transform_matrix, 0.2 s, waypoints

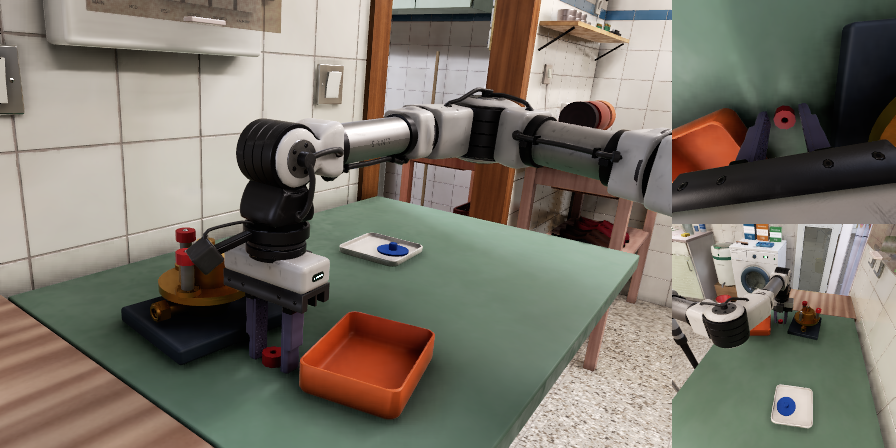R 660 223 872, -1 1 -100, 100 -2 -1, 36. Base. Camera 322 626 1183, 53 -80 -29, -83 -56 5
matrix: 0.016 1.000 -0.008 0.660 1.000 -0.016 0.009 0.223 0.009 -0.008 -1.000 0.872; gripper: 0.036
base: 0.000 0.000 0.000

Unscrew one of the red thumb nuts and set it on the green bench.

matrix: 0.023 1.000 -0.008 0.661 1.000 -0.023 0.010 0.223 0.010 -0.008 -1.000 0.876
